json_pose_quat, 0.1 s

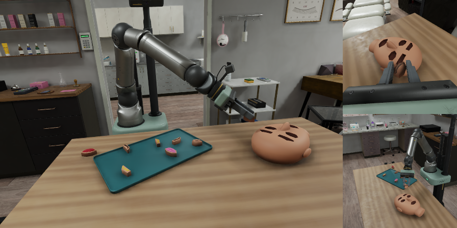R 551 463 135, 39 73 -56, 88 -47 0, 28. Camera 1112 142 363, -94 9 -34, 12 99 -5
{"arm": {"position": [0.551, 0.463, 0.135], "rotation": [0.240, -0.758, -0.454, -0.402], "gripper": 0.028}}

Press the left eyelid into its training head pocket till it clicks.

{"arm": {"position": [0.552, 0.480, 0.134], "rotation": [0.269, -0.722, -0.509, -0.383], "gripper": 0.000}}
